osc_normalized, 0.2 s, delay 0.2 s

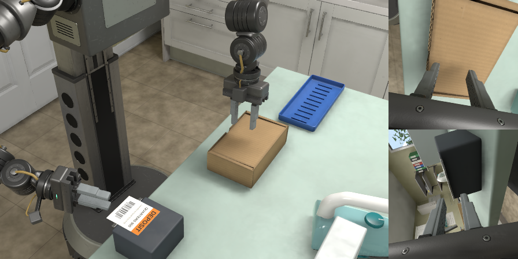R 434 -442 77, 91 40 -13, -14 -1 -99, 25. L 555 -36 112, 10 -13 -99, 99 7 9, 45. Base. Camera 1031 -893 863, -47 62 -62, 80 60 0

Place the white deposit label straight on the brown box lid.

[0.000, 0.000, 0.000, 0.000, 0.000, 0.000, 0.55, 0.106, 0.007, 0.037, 0.002, -0.039, 0.001, 0.99, 0.000, 0.000, 0.000]
